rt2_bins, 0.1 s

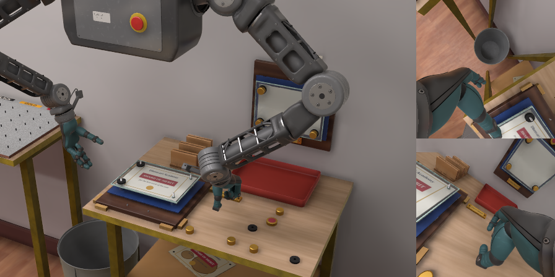R 49 -240 63, 0 0 -100, 100 -8 0, 22, tips 17 21 106, 17 73 108, 6 43 74, -10 40 66. L 89 240 94, 0 -87 -50, 0 -50 87, 96, tips 15 12 123, 24 -106 124, 6 -106 125, -10 -41 66. Base. Camera -1231 -764 1025, 80 36 -47, 42 -91 1

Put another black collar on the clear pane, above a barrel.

0 129 111 122 127 128 124 196 128 128 128 128 128 128 128 128 128 128 128 128 128 128 128 128 128 128 0 128 128 128 128 128 128 128 128 128 128 128 128 128 128 128
